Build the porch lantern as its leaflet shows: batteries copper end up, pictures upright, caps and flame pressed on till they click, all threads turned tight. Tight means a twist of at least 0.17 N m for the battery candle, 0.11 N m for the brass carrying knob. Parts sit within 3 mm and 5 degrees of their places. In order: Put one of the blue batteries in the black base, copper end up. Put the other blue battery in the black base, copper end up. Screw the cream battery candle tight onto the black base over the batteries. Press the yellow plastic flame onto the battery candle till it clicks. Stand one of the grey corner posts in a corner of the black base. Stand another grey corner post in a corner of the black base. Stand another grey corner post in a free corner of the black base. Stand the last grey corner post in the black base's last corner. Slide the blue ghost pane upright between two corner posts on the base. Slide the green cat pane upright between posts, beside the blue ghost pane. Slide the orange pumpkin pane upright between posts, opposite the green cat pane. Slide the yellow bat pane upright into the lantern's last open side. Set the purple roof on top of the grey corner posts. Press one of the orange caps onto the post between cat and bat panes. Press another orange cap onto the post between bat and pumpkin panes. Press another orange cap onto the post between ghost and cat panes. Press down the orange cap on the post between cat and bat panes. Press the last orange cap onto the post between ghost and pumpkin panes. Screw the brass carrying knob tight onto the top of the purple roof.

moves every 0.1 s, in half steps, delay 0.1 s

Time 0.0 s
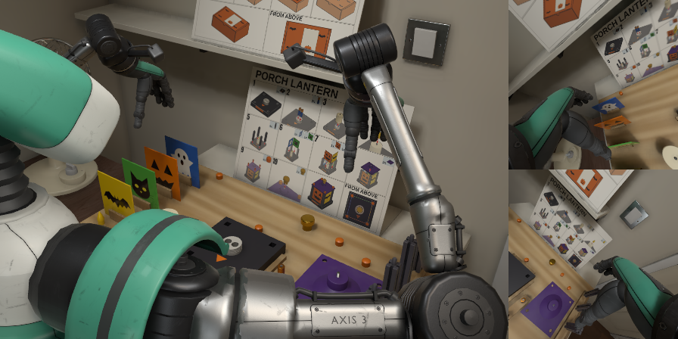C531 R542599431501600501541499591096t515488623i521606624m504606625r487607622l472604602e553606347 L444617502500600500459500409096t515512623i521394624m504394625r487393622l472396602e365614459

hold
B498501494
B492503479
R499498497 L499498497 B485505461
B481507449
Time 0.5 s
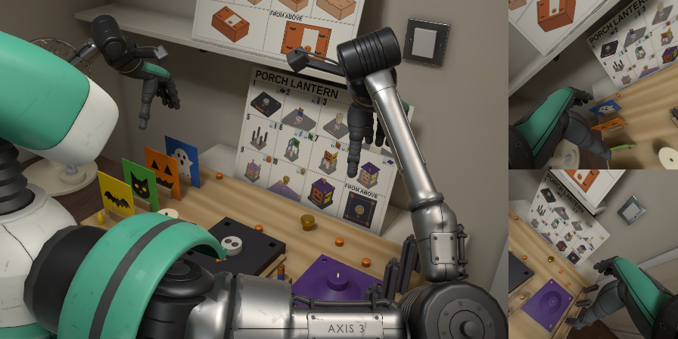C531 R543599428501600500543500590096t515488623i521606624m504606625r487607622l472604602e552606343 L447618501500600499457499410096t515512623i521394624m504394625r487393622l472396602e366614459

B480508446
B482507453
B488504468
hold
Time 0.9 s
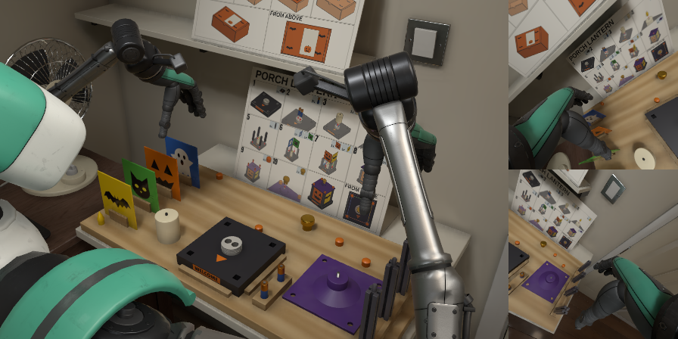C531 R545599400501600501557499582096t515488623i521606624m504606625r487607622l472604602e542606319 L462617488500600500443500418096t515512623i521394624m504394625r487393622l472396602e376614461

hold
hold
hold
hold
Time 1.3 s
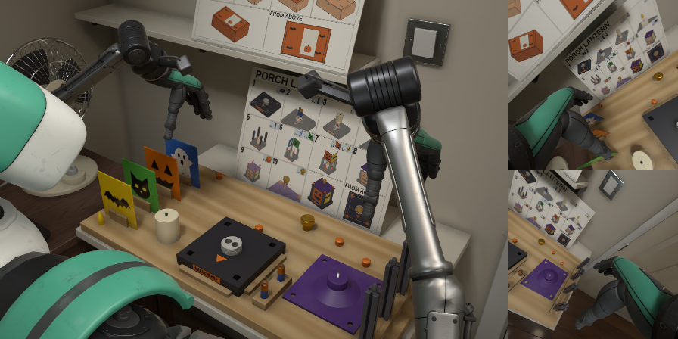C531 R546599399501600500558499582096t515488623i521606624m504606625r487607622l472604602e541606315 L464618488499600500442499418096t515512623i521394624m504394625r487393622l472396602e378614461

hold
hold
hold
hold
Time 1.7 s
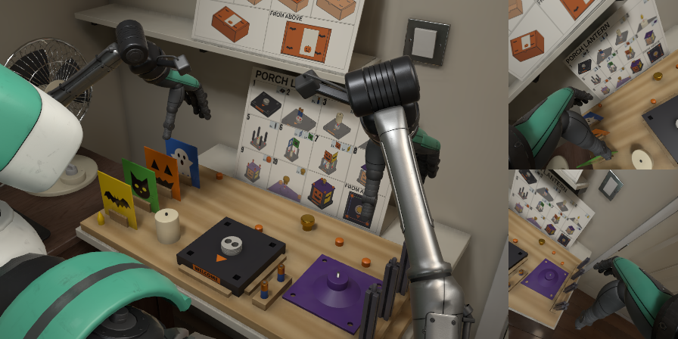C531 R546599399501600500558499582096t515488623i521606624m504606625r487607622l472604602e541606315 L463617488500600500442500418096t515512623i521394624m504394625r487393622l472396602e378614461

Rr500497501
Ri501500500m501500500r500476499l501488505
Ri502500500m502500500r501442481l505457504
Ri502500500r502441455l507438480
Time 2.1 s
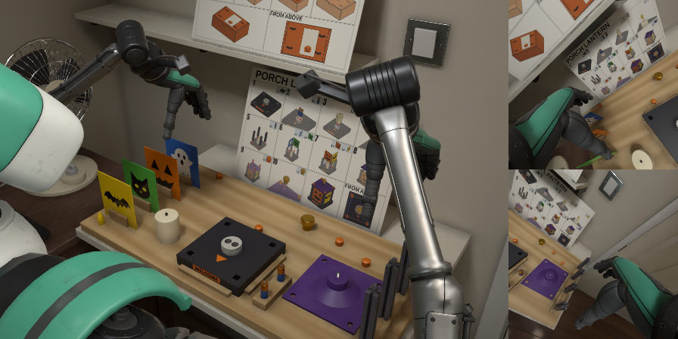C531 R546599399501600500558499582096t515488623i522605624m505606625r487590622l473596606e541606315 L464617488500600500442500418096t515512623i521394624m504394625r487393622l472396602e378614461

Rr503463451l505451456
Rl503479459
Rl501498479
Rr500500497l500501492
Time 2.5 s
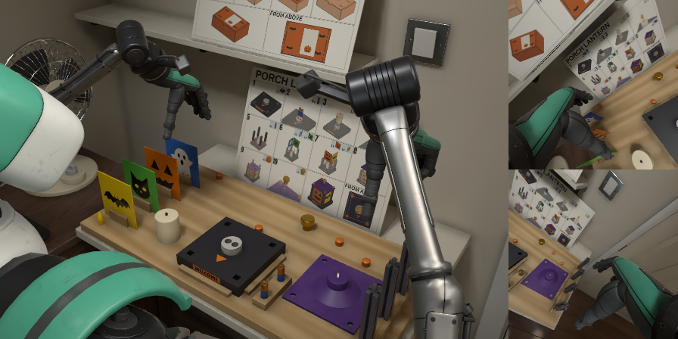C531 R546599399501600500558499582096t515488623i523606624m506606625r490539573l479538568e541606315 L464617488500600500442500418096t515512623i521394624m504394625r487393622l472396602e378614461

R496504501t500503501i500493501m500496500r500501495l500501495
R485518508500502500500t500509501i500488501m500491500
R472536514500504500500t500511501i501486500m500488500
R455556522500504500500t500511500i501488500m500488500
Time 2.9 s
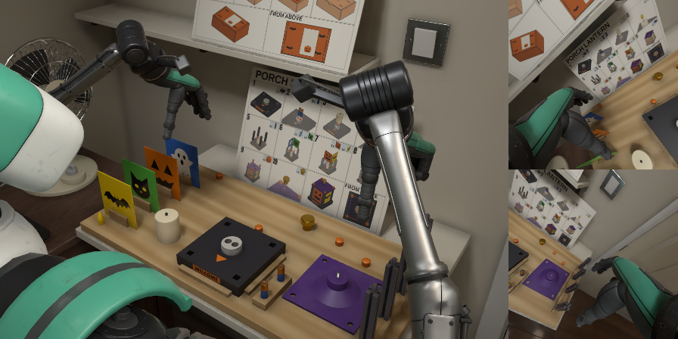C531 R544602400501600500558499581089t515494624i523595625m506600625r490540566l479539560e541607315 L464617488500600500442500418096t515512623i521394624m504394625r487393622l472396602e378614461

R445570527500506500500t500511500i500488500m500488500
R440576531503508499500t500513500i500487500m500488500
R440578531501508498500t500514500i500488500m501488500
R440576531500506500500t500512500i500490500m501488500
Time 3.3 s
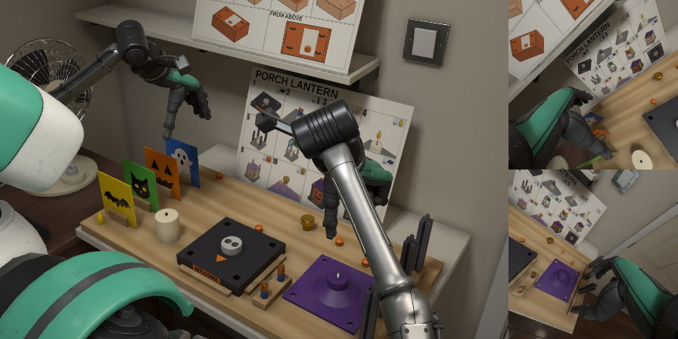C531 R533617406502600501562498578058t515509624i524579625m506584625r490540566l479539559e540611316 L464617488500600500442500418096t515512623i521394624m504394625r487393622l472396602e378614461

R440576529500506500500t500510500i500495500m500489500
R440578529500508500500t500503500i500497500m500495500
R440578529502508501500t500503500m500497500
R438578531503506499500t500499500
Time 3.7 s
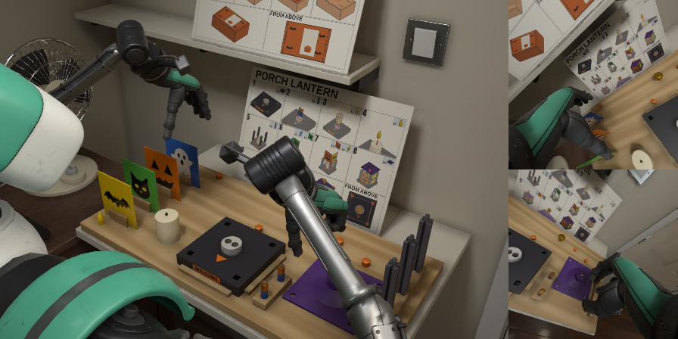C531 R520633413502600501567498575039t515519624i524572625m506573625r490540566l479539559e539618323 L464617488500600500442500418096t515512623i521394624m504394625r487393622l472396602e378614461

R440576529501506498500t500507499i500496499m500496499r500500499
R440576529500506500500t500503500i500499500m500499500r499500500e485532548
R445572527500506500500t500507499i500497500m500497499r500500499e491512541
R463560518501504498500t500499500i500502500m500501500r500500501e496500526
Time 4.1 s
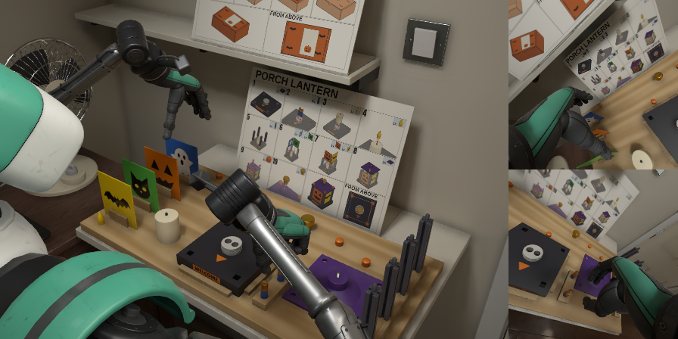C531 R507650419502600502570498572032t515523624i524570625m506570625r490540566l479539559e536626332 L464617488500600500442500418096t515512623i521394624m504394625r487393622l472396602e378614461

R481544509i500502500e497502510
R493522502
R498506499
hold
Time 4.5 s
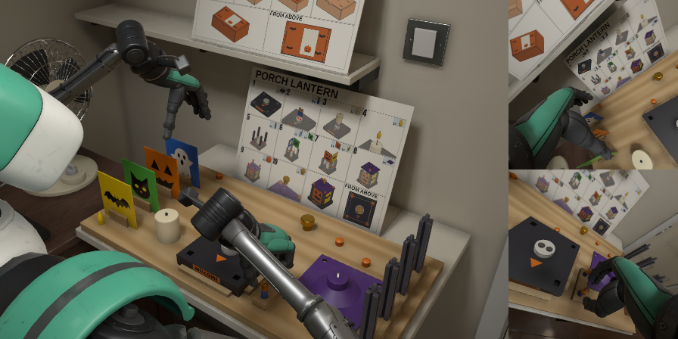C531 R504657421503600502571497570034t515523624i524571625m507571625r490540566l479539559e536627336 L464617488500600500442500418096t515512623i521394624m504394625r487393622l472396602e378614461

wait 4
R500498500500502500500
hold
hold
R500508500
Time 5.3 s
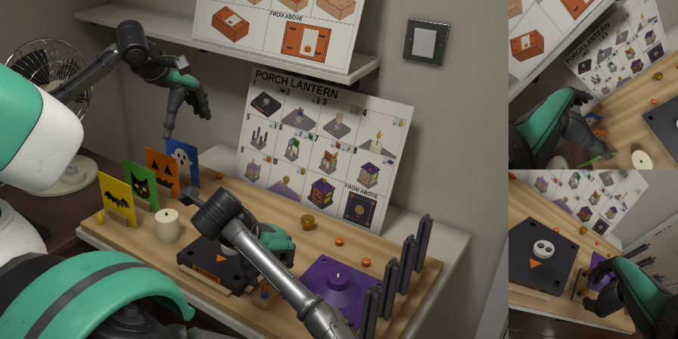C531 R504657421502600502571497570034t515522624i524571625m507571625r490540566l479539559e536627336 L464617488500600500442500418096t515512623i521394624m504394625r487393622l472396602e378614461

R501516498501500503500t500506500i500494500m500494500
R503520499t500511500i500489500m500489500
R503520499t500511500i500489500m500489500
R500520500i500495500m500496500
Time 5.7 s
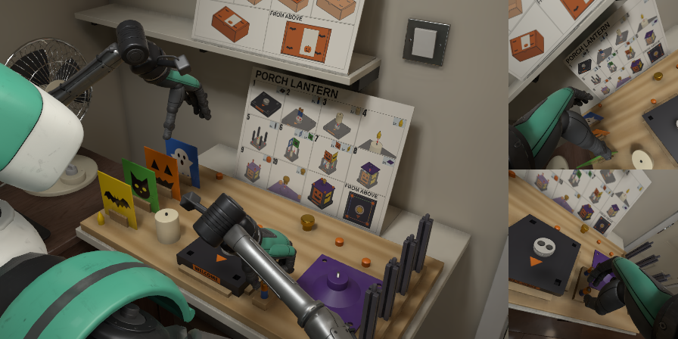C531 R504660421501600502571497570019t515530624i524564625m507563625r490540566l479539559e535628334 L464617488500600500442500418096t515512623i521394624m504394625r487393622l472396602e378614461

R500518500t500502499m500499499r500500499
R500510500t500499500i500498500m500498500
Rt500502500i500496500m500496500
Rt500502501m500497501
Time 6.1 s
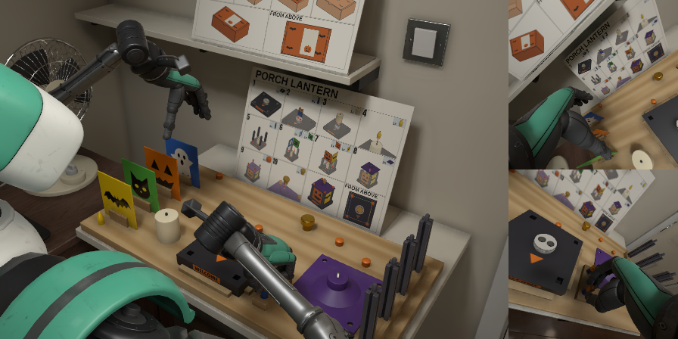C531 R504664421501600502572497570011t515533624i524560625m507559625r490540566l479539559e535629334 L464617488500600500442500418096t515512623i521394624m504394625r487393622l472396602e378614461

Rt500503500
Rt500502499m500499499
Rt500506498i499497499m499497498r500500498l500500498
Rt501510497i499495498m499495498r500500497l501500497
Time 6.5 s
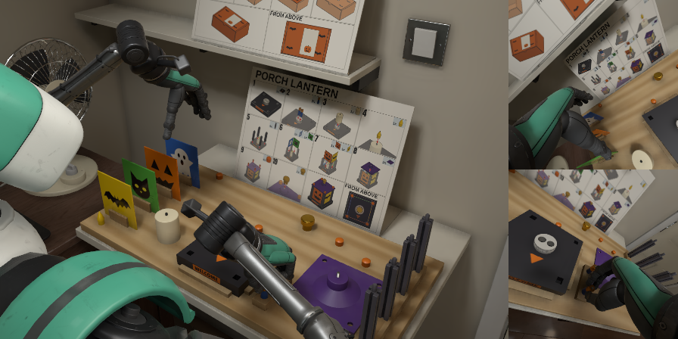C531 R504663421501600502571497570009t515534624i524558626m507558625r490540566l479539559e535629333 L464617488500600500442500418096t515512623i521394624m504394625r487393622l472396602e378614461

R500496500r500500497
R498478499i499495498m500495498r500500497l501501497
R496458505t501509497m500495498r500500497
R486452531497494503500r500500497l500500498
